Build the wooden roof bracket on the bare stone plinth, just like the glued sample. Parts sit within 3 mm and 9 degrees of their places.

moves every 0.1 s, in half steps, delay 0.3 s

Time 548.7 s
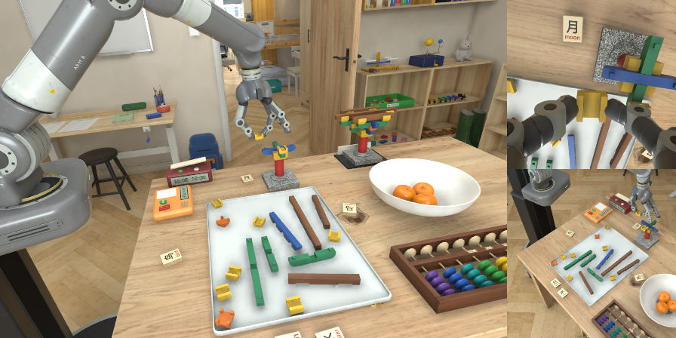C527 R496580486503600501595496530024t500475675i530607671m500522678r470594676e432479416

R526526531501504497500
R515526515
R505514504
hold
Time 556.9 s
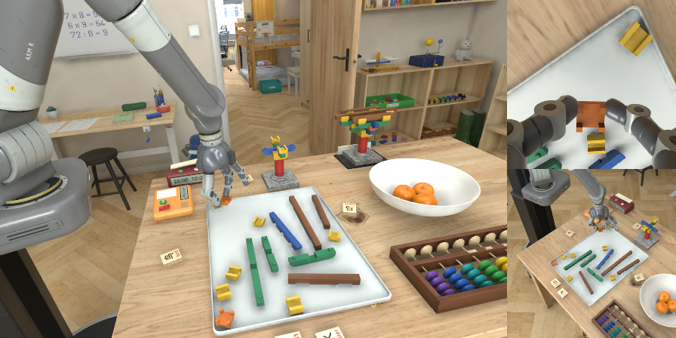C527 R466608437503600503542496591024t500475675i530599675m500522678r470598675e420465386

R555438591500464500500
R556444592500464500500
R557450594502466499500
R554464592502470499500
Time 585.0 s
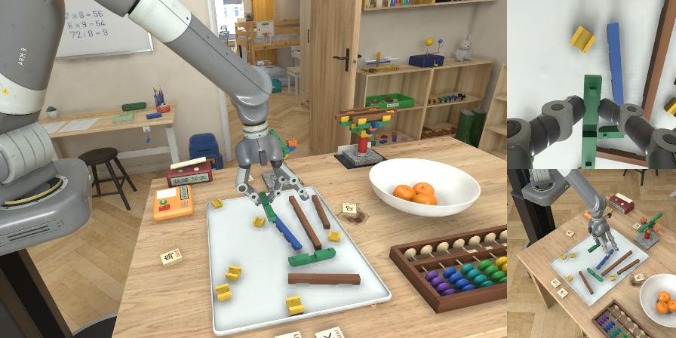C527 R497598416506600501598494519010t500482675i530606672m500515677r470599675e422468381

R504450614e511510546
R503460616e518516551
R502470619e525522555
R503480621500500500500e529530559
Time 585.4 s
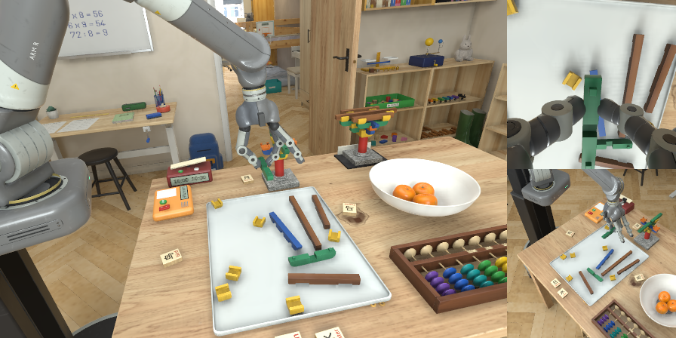C527 R498583439506600501598494519010t500482675i530606672m500515677r470599675e421466391

R503490621e531536567
R503500616e530540568
R503506607e526542565
R502514588e521540557
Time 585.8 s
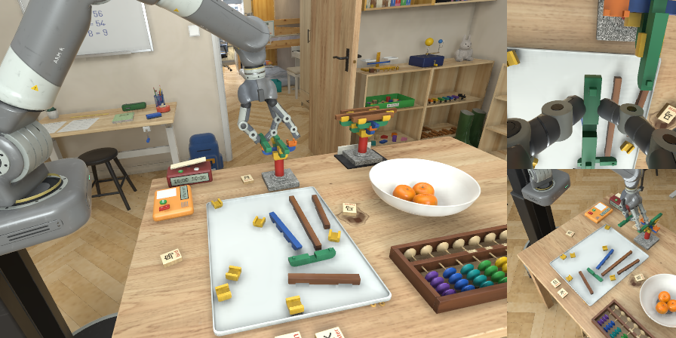C527 R498576466505600500598495519010t500482675i530606672m500515677r470599675e427471403

R502518567e517536545
R502522542e512526527
R502522521501500497500
R501514506
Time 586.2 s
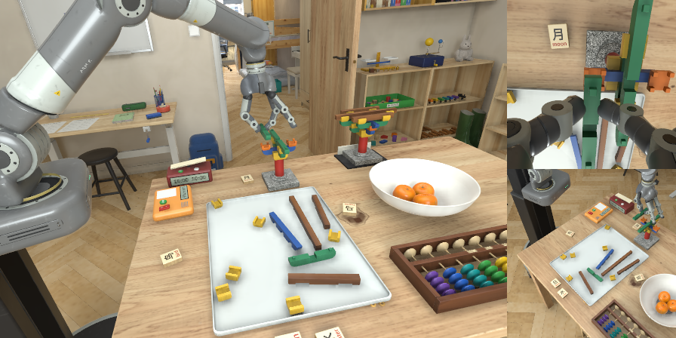C527 R499577490505600500598495519010t500482675i530606672m500515677r470599675e433481418

hold
hold
hold
R500510500
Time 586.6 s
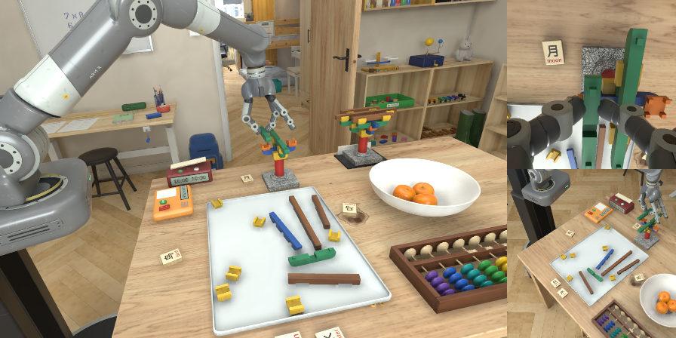C527 R499581496506600500598494519010t500482675i530606672m500515677r470599675e434485423

R500520500501500502500
R499524498
R499522498
R500516500
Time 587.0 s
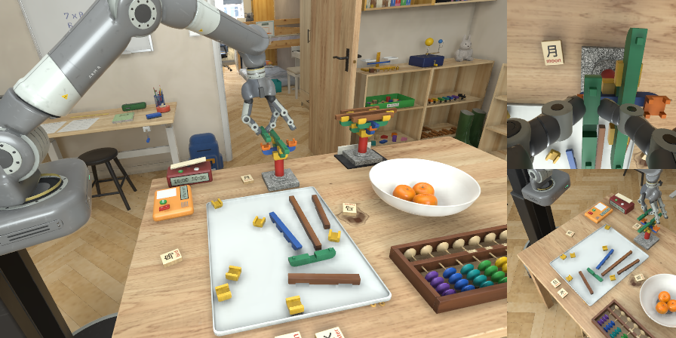C527 R499582496506600500598494519010t500482675i530606672m500515677r470599675e435485423

R500508500
R500506500
R500506500
hold
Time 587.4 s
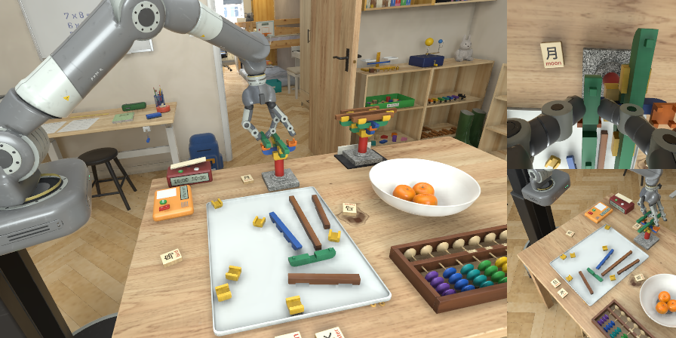C527 R499587496505600501598495519010t500482675i530606672m500515677r470599675e436487423

hold
hold
R499504498500498500500t500513495i500501499m500481492r500500499
R499508498t500504499i500501500m500493498r500500499
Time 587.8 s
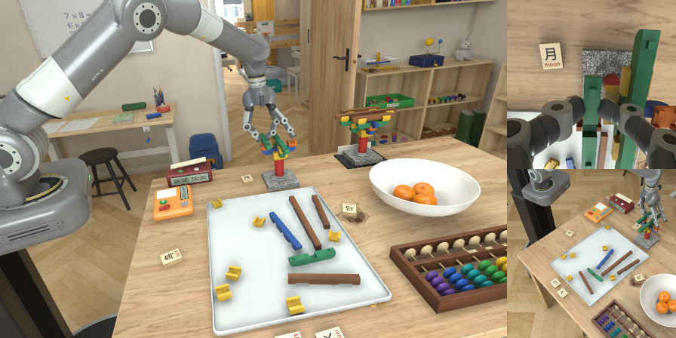C527 R499588496505600501598495519010t500482675i530606672m500515677r470599675e436487423

R500506500t500499500m500501500r500501500
Rt500498500i500502499m500502500r500501500
Rt500497500m500503500
Ri500499501
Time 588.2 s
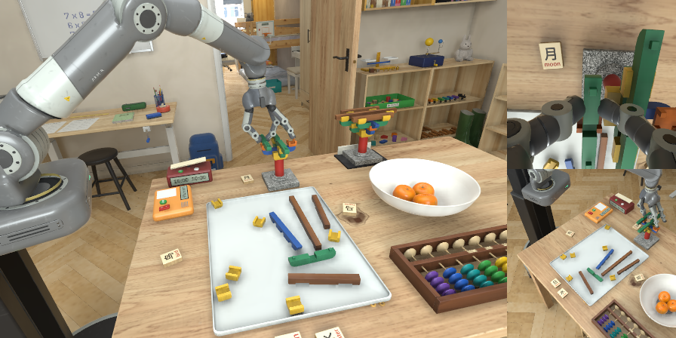C527 R499589496505600501598495520011t500482675i530605672m500516678r470598675e436487423

Ri500499500
Ri500506496r500508495
R500496500t500499500i500508495m500501500r500515491
R500476500t500499500i500516488r500516490
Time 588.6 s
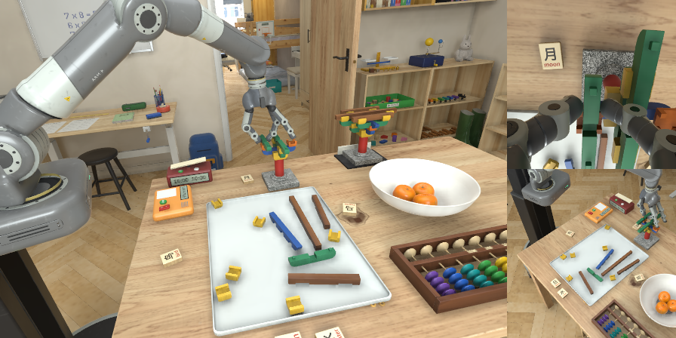C527 R499589496505600501598495520017t500479676i530606672m500519678r470599675e436488423

R500454496500502500500i500510492m500501500r500514490
R502436470500510500500t500499500m500501500r500509493
R508430439500518500500t500499500i500506495r500508493
R514452404501528502500r500507494e480456441
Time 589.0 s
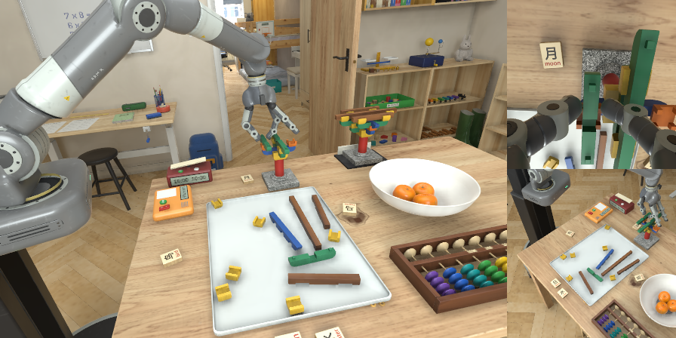C527 R499586496505600501598495520019t500478676i530613667m500520678r470614666e436487423

R517484380501538502500t500498500m500502500e482460432
R519510370501546502500i500512490e483468439
R517524371499550503500e486476448
R517536375499552503500i500509492e492484455
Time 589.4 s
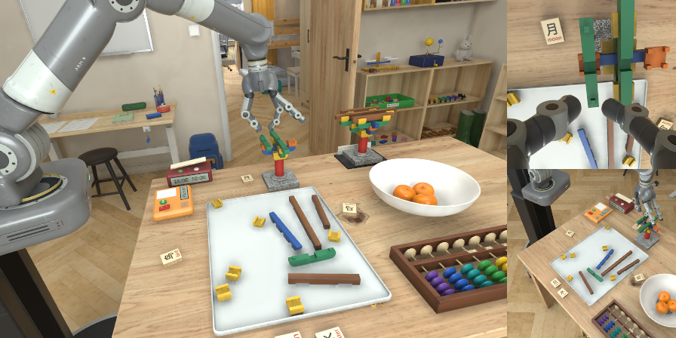C527 R501574479506600500600494502020t500477676i530615665m500521678r470623658e431478414

R518544377499554503500i500503497
R516550378498556501500
R515554381500558500500i500502498
R516556382500558500500
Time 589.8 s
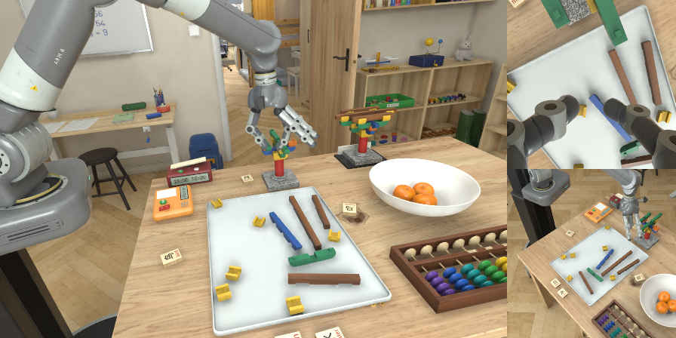C527 R505580451504600499593496463023t500476676i530624658m500522678r470625657e427472402

R516558382499556498500
R516558382497554499500e518514466
R516556382497550499500
R517556387499544498500
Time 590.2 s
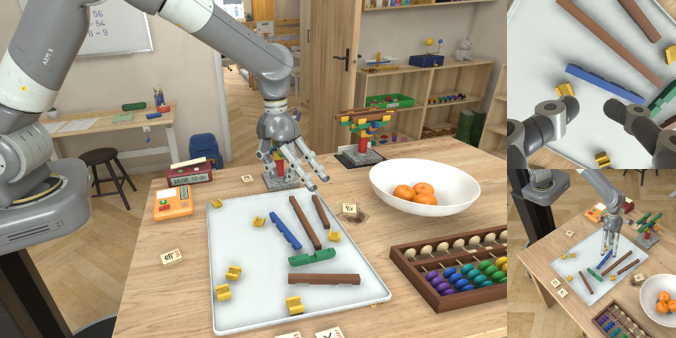C527 R509593424503600497568496426023t500476676i530622659m500522678r470625657e428472395

R512556396499538498500
R509552416499528498500
R508548434499520498500
R506538460499512498500
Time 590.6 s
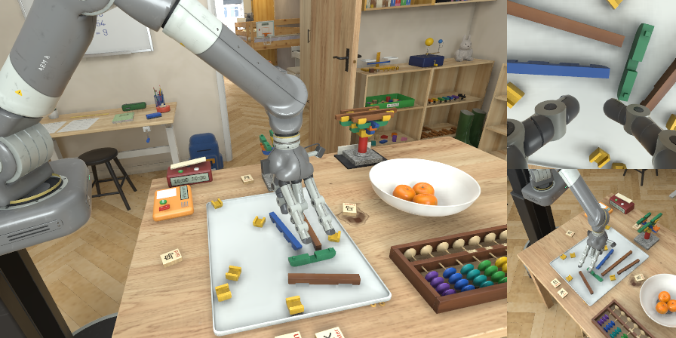C527 R512606398502600496536495407023t500476676i530623659m500522678r470625657e433476387

R503530480
R502516492499502498500
hold
hold
